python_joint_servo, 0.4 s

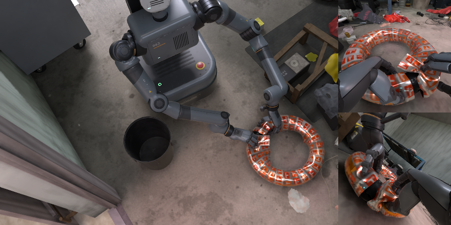R joints 51 2 -82 50 135 21 -74, 593 194 73, 44 33 -83, 59 60 55, 30, tips 17 18 123, 25 65 125, 6 64 124, -14 59 121. L joints 8 42 -18 68 -117 38 -149, 558 292 59, 2 -56 -83, -86 -43 28, 51, tips 17 -8 123, 26 -73 124, 6 -79 125, -16 -89 121. Torso joints 35. Camera 1061 -191 1995, -39 3 -92, 40 91 -14
right.servo_j([0.896, 0.036, -1.424, 0.867, 2.361, 0.372, -1.284])
right.gripper.move(0.030)
right.move_thumb(0.017, 0.018, 0.123)
right.move_index(0.025, 0.065, 0.125)
right.move_middle(0.006, 0.064, 0.124)
right.move_ring(-0.014, 0.059, 0.121)
left.servo_j([0.142, 0.725, -0.317, 1.183, -2.043, 0.669, -2.608])
left.gripper.move(0.051)
left.move_thumb(0.017, -0.008, 0.123)
left.move_index(0.026, -0.073, 0.124)
left.move_middle(0.006, -0.079, 0.125)
left.move_ring(-0.016, -0.089, 0.121)
torso.move(0.035)

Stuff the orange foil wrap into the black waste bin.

right.servo_j([0.904, 0.049, -1.434, 0.888, 2.398, 0.378, -1.306])
right.gripper.move(0.016)
right.move_thumb(0.017, 0.026, 0.123)
right.move_index(0.024, 0.055, 0.123)
right.move_middle(0.006, 0.061, 0.124)
right.move_ring(-0.014, 0.056, 0.121)
left.servo_j([0.138, 0.721, -0.321, 1.181, -2.057, 0.665, -2.595])
left.gripper.move(0.035)
left.move_thumb(0.018, -0.025, 0.122)
left.move_index(0.026, -0.067, 0.123)
left.move_middle(0.006, -0.070, 0.123)
left.move_ring(-0.016, -0.088, 0.121)
